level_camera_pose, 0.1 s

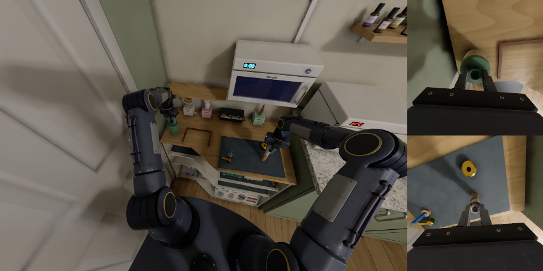R 381 669 416, 0 100 0, 93 0 -37, 20. L -220 679 655, 0 100 0, 93 0 -37, 32. Base. Camera 786, 0 79 62, 100 0 0
R595667354500600500593500463020 L445670414500600500593500463032 B500500500

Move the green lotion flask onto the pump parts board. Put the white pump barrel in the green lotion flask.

R595667354500600500593500463000 L445668414500600500593500463000
